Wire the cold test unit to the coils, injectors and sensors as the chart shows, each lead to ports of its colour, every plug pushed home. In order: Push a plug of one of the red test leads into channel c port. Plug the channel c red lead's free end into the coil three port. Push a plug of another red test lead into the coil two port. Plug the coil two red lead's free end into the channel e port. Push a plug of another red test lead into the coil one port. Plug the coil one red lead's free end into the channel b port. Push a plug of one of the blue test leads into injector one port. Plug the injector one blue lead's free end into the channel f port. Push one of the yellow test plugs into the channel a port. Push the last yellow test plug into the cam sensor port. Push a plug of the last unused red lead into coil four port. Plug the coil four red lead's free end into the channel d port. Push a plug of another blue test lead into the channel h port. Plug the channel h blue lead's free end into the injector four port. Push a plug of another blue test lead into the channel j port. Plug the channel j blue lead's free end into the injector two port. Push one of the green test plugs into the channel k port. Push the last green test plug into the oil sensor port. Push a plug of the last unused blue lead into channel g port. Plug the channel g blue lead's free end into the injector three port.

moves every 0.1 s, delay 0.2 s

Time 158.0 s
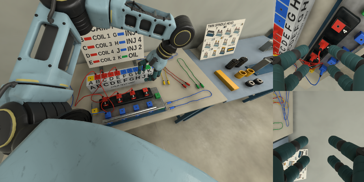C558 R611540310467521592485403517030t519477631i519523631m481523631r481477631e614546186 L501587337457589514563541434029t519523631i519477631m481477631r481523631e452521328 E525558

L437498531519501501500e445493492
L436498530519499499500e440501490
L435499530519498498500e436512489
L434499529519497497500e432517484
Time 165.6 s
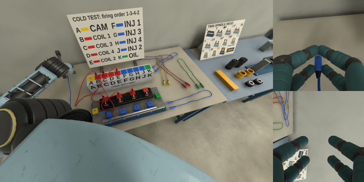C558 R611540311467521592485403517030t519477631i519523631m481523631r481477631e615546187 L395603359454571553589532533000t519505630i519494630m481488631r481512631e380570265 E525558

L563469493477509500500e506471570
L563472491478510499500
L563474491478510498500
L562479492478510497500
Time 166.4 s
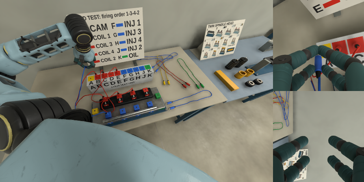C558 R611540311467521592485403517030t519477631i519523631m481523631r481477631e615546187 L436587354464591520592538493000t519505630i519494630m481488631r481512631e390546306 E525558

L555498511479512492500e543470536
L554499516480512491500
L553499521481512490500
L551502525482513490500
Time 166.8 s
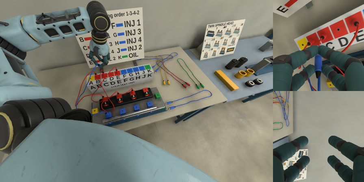C558 R611540311467521592485403517030t519477631i519523631m481523631r481477631e614546186 L453587356471596503592529474000t519505630i519494630m481488631r481512631e404535319 E525558

L549505528483512489500
L542515527485511490500
L535524524488509491500
L523530517492506493500
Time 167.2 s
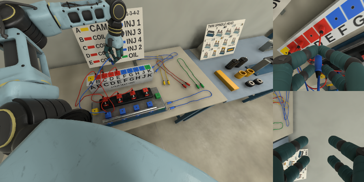C558 R611540310467521592485403517030t519477631i519523631m481523631r481477631e614546186 L470588364480597485590512457000t519505630i519494630m481488631r481512631e421533328 E525558

L514531511496504495500
L506522505
hold
hold
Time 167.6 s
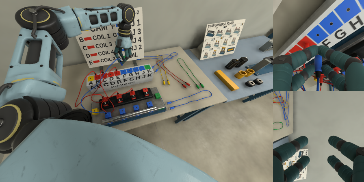C558 R611540310467521592485403517030t519477631i519523631m481523631r481477631e614546186 L478598369485596476587501450000t519505630i519494630m481488631r481512631e429538332 E525558

hold
hold
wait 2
L498508501499499500500t500484491i500525484m500528484r500471483e505500501
L497516501498499501500t500476483i500536471m500540471r500460470
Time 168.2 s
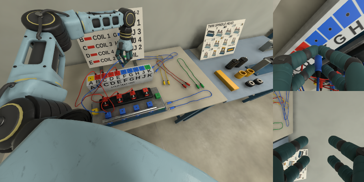C558 R611540310467521592485403517030t519477631i519523631m481523631r481477631e614546186 L479599370486596477587500450000t519505630i519494630m481488631r481512631e429538332 E525558

L496522502498499501500t500475482i500537469m500541469r500459468
L496523502498499501500r500459468
L497520502
L498516500
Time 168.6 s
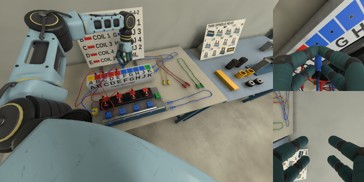C558 R611540310467521592485403517030t519477631i519523631m481523631r481477631e614546186 L478604371485596474587500451000t519504629i519495630m481488631r481511631e431540333 E525558

L499511499
L499508499
hold
hold
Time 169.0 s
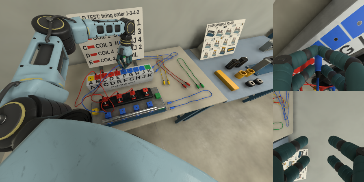C558 R611540310467521592485403517030t519477631i519523631m481523631r481477631e614546186 L477610371485595473587500451000t519504629i519495630m481488631r481511631e432542333 E525558

hold
hold
L500502500
L500505501
L500507501
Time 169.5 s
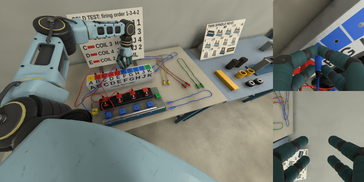C558 R611540310467521592485403517030t519477631i519523631m481523631r481477631e614546186 L478611371485595473587500451000t519504629i519495630m481488631r481511631e432542333 E525558

L500510501
L500512501
L500513501
L499511501
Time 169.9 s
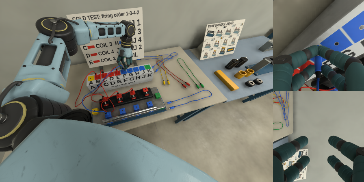C558 R611540311467521592485403517030t519477631i519523631m481523631r481477631e614546187 L478613372485595473587500451000t519504629i519495630m481488631r481511631e433544334 E525558

hold
hold
hold
L498502499
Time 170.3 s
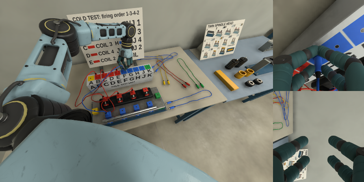C558 R611540311467521592485403517030t519477631i519523631m481523631r481477631e614546187 L478613373485595473587500451000t519504629i519495630m481488630r481511630e434544335 E525558

L498496499
L499495499
L499496499
hold
hold
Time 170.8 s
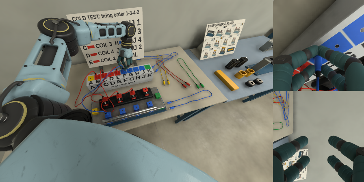C558 R611540310467521592485403517030t519477631i519523631m481523631r481477631e614546186 L478613371485595473587500451000t519504629i519495630m481488631r481511631e433544333 E525558

hold
hold
Lt500479486i500533473m500537473r500463472
Lt500494495i500516489m500521488r500479488
Lt500512501i500492499m500498498r500503498
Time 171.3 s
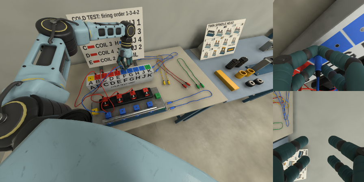C558 R611540310467521592485403517030t519477631i519523631m481523631r481477631e614546186 L478613371485595474587500451000t519504629i519495630m481488631r481511631e432543333 E525558

Lt500518502i500482501m500489500r500512500
Li500482503m500488501r500513501
Lt500510502m500489501r500511501
Lm500496501r500504501
hold
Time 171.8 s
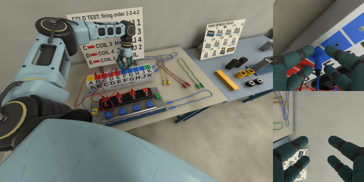C558 R611540310467521592485403517030t519477631i519523631m481523631r481477631e614546186 L478612372485595474587500451026t519522631i519479631m481477631r481523631e432543333 E525558

L500496501m500501500r500499500
L502489505
L503475507
L503460507e510484500
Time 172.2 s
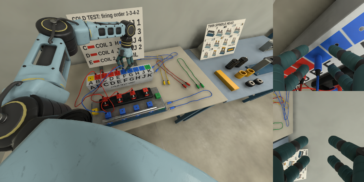C558 R611540310467521592485403517030t519477631i519523631m481523631r481477631e614546186 L478611372485595473587500451030t519523631i519477631m481476631r481524631e433543333 E525558

L502448505e509479499
L502442504e509477497
L502440503e512477497
L502439503
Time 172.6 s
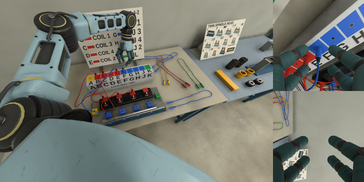C558 R611540310467521592485403517030t519477631i519523631m481523631r481477631e614546186 L479596375486595474587500451030t519523631i519477631m481477631r481523631e435537333 E525558

L501450502
L500469501
hold
hold
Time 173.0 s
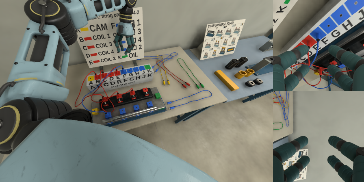C558 R611540310467521592485403517030t519477631i519523631m481523631r481477631e614546186 L480579376486595474587500451030t519523631i519477631m481477631r481523631e438531332 E525558

hold
hold
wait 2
B502498500
B507493501
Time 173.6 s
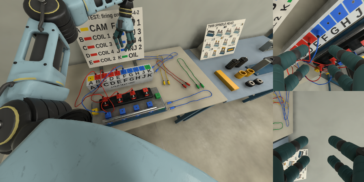C558 R611540310467521592485403517030t519477631i519523631m481523631r481477631e614546186 L480578376485595474587500451030t519523631i519477631m481477631r481523631e439531332 E525558

B515487503
B524480505
B532473506
B538467507
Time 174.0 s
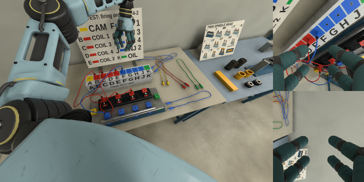C558 R612539311467521592484403517030t519477631i519523631m481523631r481477631e618546189 L481578376486595474587500451030t519523631i519477631m481477631r481523631e443531334 E525558

B542462508
B546459508
B549457509
B550456509
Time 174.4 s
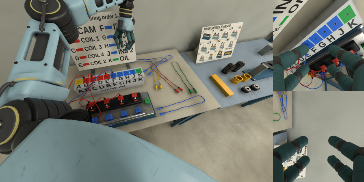C558 R611540311467521592485403517030t519477631i519523631m481523631r481477631e615546187 L480578376485595474587500451030t519523631i519477631m481477631r481523631e440531332 E525558

B550456509
B548458509
B545461508
L497499498500500500500 B541465507
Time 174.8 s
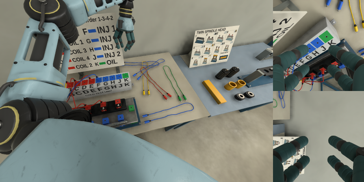C558 R611540310467521592485403517030t519477631i519523631m481523631r481477631e617546188 L480578376485595474587500451030t519523631i519477631m481477631r481523631e441531333 E525558

B535470507
B528475506
B521481504
B513489502
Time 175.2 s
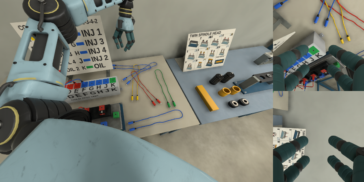C558 R611540310467521592485403517030t519477631i519523631m481523631r481477631e615546186 L480578376485595473587500451030t519523631i519477631m481477631r481523631e439530332 E525558

hold
hold
hold
hold
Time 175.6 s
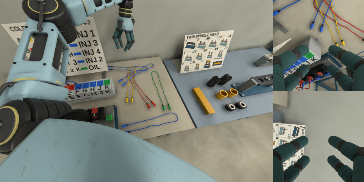C558 R611540310467521592485403517030t519477631i519523631m481523631r481477631e613546186 L480578376485595473587500451030t519523631i519477631m481477631r481523631e438530331 E525558

hold
hold
hold
hold
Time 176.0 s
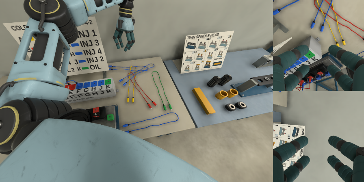C558 R611540310467521592485403517030t519477631i519523631m481523631r481477631e614546186 L480578376485595473587500451030t519523631i519477631m481477631r481523631e439531332 E525558

hold
R499502499 L499502499
R499509500e501510502 L499510499e502510501
R499519500e501519502 L499519499e502519501
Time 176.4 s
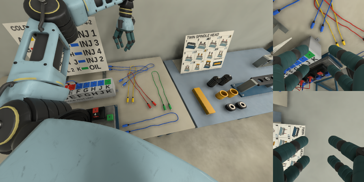C558 R611540310467521592485403517030t519477631i519523631m481523631r481477631e614546186 L480578376485595473587500451030t519523631i519477631m481477631r481523631e439531332 E525558

R499527499e501526501 L499527499e501527501
R499530499e500526500 L499529499e501528501
R499528499e500525500 L499528499e502527501
R499526499e501526501 L499526499e502527500
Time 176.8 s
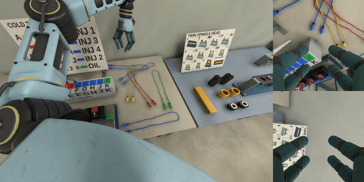C558 R611541310467521592485403517030t519477631i519523631m481523631r481477631e614547186 L480579376485595473587500451030t519523631i519477631m481477631r481523631e439532332 E525558

R499521499e501528503 L499521499e503525500
Re502522503 L499513499e503518500
R499505499
hold
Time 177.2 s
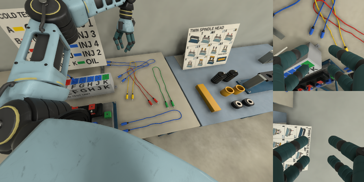C558 R611541310467521592485403517030t519477631i519523631m481523631r481477631e614547186 L480579376485595473587500451030t519523631i519477631m481477631r481523631e439532332 E525558

hold
hold
hold
E507499
E528496
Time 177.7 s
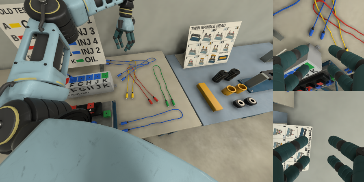C558 R611540310467521592485403517030t519477631i519523631m481523631r481477631e614546186 L480578376485595473587500451030t519523631i519477631m481477631r481523631e439531332 E525558

E560492
E593487
E615484
E622483
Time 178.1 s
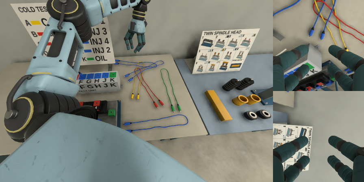C557 R624541285487521597488403519030t519477631i519523631m481523631r481477631e601546163 L509578376480595477576500434030t519523631i519477631m481477631r481523631e460531341 E536556

E610485
E582489
hold
hold
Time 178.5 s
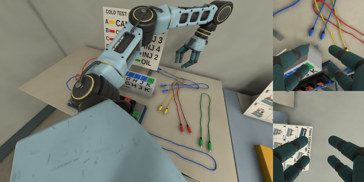C553 R632542220533521592499403523030t519477631i519523631m481523631r481477631e556547123 L572579354472595489537500407030t519523631i519477631m481477631r481523631e512532346 E564553

hold
hold
hold
hold
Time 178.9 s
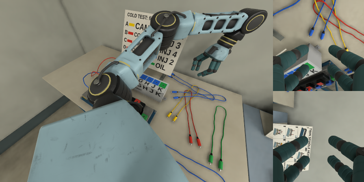C552 R630542211540521589500403523030t519477631i519523631m481523631r481477631e547548119 L580579348471595491530500405030t519523631i519477631m481477631r481523631e520532344 E568552

hold
Rt500505500i500495500m500495500r500505500 L503509499502500497500
L508519497505499494500
Rt500505500i500495500m500495500r500505500 L514530494507499490500
Rt500505500i500495500m500495500r500505500 L519535492508498486500
Rt500505500i500495500m500495500r500505500 L523538488508499482500
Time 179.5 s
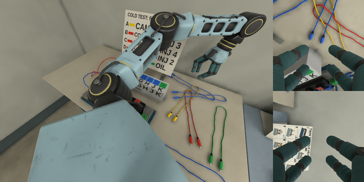C552 R630542211540521589500403523020t519482631i519518631m481518631r481482631e547548119 L584586347478597496531504405030t519523631i519477631m481477631r481523631e520534345 E568552

Rt500505500i500495500m500495500r500505500 L526539485507499479500
Rt500505500i500495500m500495500r500505500 L528535481505500476500e492508508
Rt500505500i500495500m500495500r500505500 L529530477503501475500
Rt500505500i500495500m500495500r500505500 L528523475501502474500
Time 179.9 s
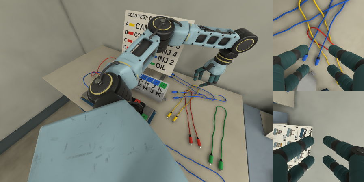C552 R630542211540521589500403523010t519487631i519513631m481513631r481487631e547548119 L592598343497600504533505406030t519523631i519477631m481477631r481523631e517537348 E568552

Rt500505500i500495500m500495500r500505500 L527518473500503474500
Rt500505500i500495500m500495500r500505500 L526512470498504474500
Rt500503500 L525508468496505475500
Rt500507496i500488494m500488494r500512494 L523503467494506475500e494507505
